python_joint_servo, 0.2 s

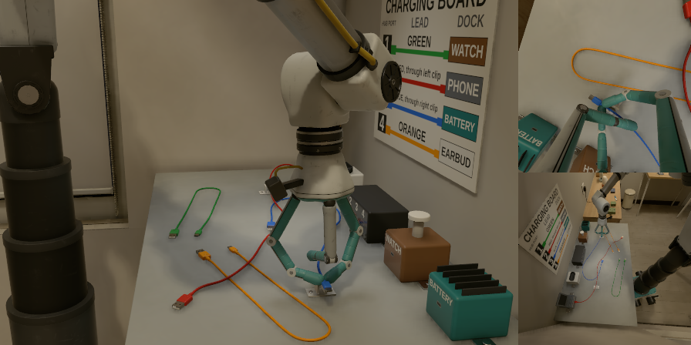R joints 53 84 -89 102 -109 56 128, 340 -469 7, 3 -7 -100, 22 97 -6, 31, tips 0 53 154, 6 -2 168, -6 -2 168. Torso joints 447. Base. Camera -8 -1017 362, 40 88 -27, 91 -41 0
arm.servo_j([0.919, 1.467, -1.552, 1.779, -1.895, 0.971, 2.230])
arm.gripper.move(0.031)
arm.move_thumb(0.000, 0.053, 0.154)
arm.move_index(0.006, -0.002, 0.168)
arm.move_middle(-0.006, -0.002, 0.168)
torso.move(0.447)
base.move(0.000, 0.000, 0.000)

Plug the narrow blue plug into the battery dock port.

arm.servo_j([0.914, 1.459, -1.555, 1.765, -1.893, 0.963, 2.233])
arm.gripper.move(0.035)
arm.move_thumb(0.000, 0.053, 0.155)
arm.move_index(-0.008, -0.003, 0.161)
arm.move_middle(0.009, -0.003, 0.161)
